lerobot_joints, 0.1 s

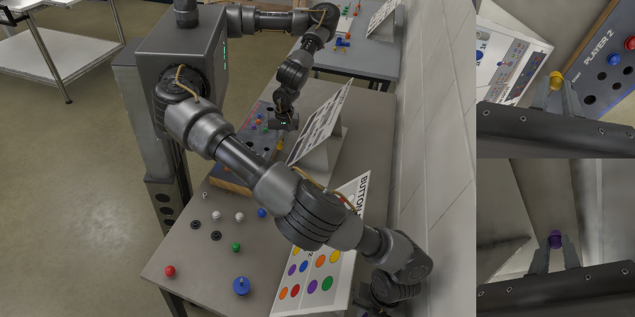R joints 83 42 -122 53 -56 16 36, 576 -516 61, 0 0 -100, 95 -30 0, 21. L joints 94 2 -114 125 -68 -10 122, 343 59 151, 0 0 -100, -100 -3 0, 20. Torso joints 881. Base. Camera 273 -809 907, -8 70 -70, 99 10 -1
{"right_j1.pos": 82.6, "right_j2.pos": 41.6, "right_j3.pos": -122.3, "right_j4.pos": 53.2, "right_j5.pos": -55.7, "right_j6.pos": 16.3, "right_j7.pos": 35.7, "right_grip.pos": 19, "left_j1.pos": 93.6, "left_j2.pos": 1.9, "left_j3.pos": -114.1, "left_j4.pos": 124.8, "left_j5.pos": -68.2, "left_j6.pos": -10.3, "left_j7.pos": 122.1, "left_grip.pos": 19, "t1.pos": 880.8, "forward.pos": 0.0, "left.pos": 0.0, "turn_left.pos": 0.0}

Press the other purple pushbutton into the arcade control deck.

{"right_j1.pos": 89.0, "right_j2.pos": 44.5, "right_j3.pos": -123.7, "right_j4.pos": 60.9, "right_j5.pos": -58.9, "right_j6.pos": 15.3, "right_j7.pos": 38.1, "right_grip.pos": 0, "left_j1.pos": 93.5, "left_j2.pos": 1.9, "left_j3.pos": -114.2, "left_j4.pos": 124.8, "left_j5.pos": -68.2, "left_j6.pos": -10.5, "left_j7.pos": 122.1, "left_grip.pos": 0, "t1.pos": 881.8, "forward.pos": 0.2, "left.pos": 0.0, "turn_left.pos": 0.0}
